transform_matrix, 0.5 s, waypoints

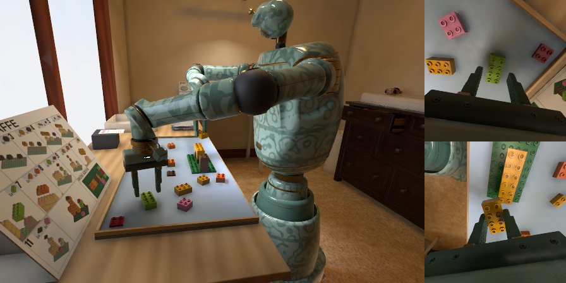R 394 -109 119, -6 -10 -99, 91 41 -9, 30. L 594 263 55, 0 0 -100, 96 30 0, 48. Base. Camera 526 848 377, -18 -94 -30, -98 18 3
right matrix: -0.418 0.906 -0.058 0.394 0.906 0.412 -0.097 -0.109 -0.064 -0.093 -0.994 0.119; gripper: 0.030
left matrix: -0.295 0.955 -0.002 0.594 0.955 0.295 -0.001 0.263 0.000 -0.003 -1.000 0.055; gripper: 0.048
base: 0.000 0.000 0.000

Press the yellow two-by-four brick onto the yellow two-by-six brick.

right matrix: -0.095 0.989 -0.116 0.409 0.993 0.085 -0.087 -0.040 -0.076 -0.123 -0.989 0.110; gripper: 0.000
left matrix: -0.303 0.953 -0.003 0.594 0.953 0.303 -0.001 0.262 0.000 -0.003 -1.000 0.054
